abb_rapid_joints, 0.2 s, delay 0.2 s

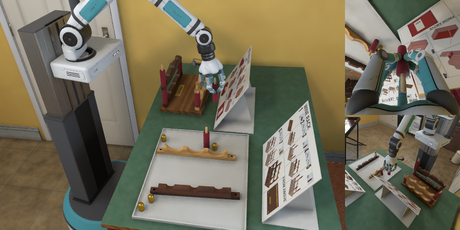R joints -12 40 93 -10 35 6, 685 113 230, 22 -6 -97, 95 24 20, 21, tips 0 -18 146, 18 -6 145, 11 15 146, -11 15 145, -17 -6 145. Torso joints 862. Base. Camera 1048 -1117 1043, -35 72 -60, 92 38 -7
MoveAbsJ [-12.5,40.4,92.6,-10.2,35.4,6.4], vmax, fine, tool0;
g_MoveTo 21.0;
Set_thumb [0.0,-18.4,145.5];
Set_index [17.9,-5.5,145.4];
Set_middle [10.9,15.0,145.6];
Set_ring [-10.9,15.1,145.4];
Set_little [-17.2,-5.6,145.4];
Set_torso [862.4];
Set_base [0.0,0.0,0.0];

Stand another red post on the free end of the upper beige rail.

MoveAbsJ [-20.3,32.1,103.7,-11.1,34.8,13.3], vmax, fine, tool0;
g_MoveTo 18.8;
Set_thumb [0.0,10.5,124.6];
Set_index [-20.2,5.5,112.4];
Set_middle [-12.1,-18.0,112.6];
Set_ring [12.1,-16.9,113.4];
Set_little [19.7,6.4,113.5];
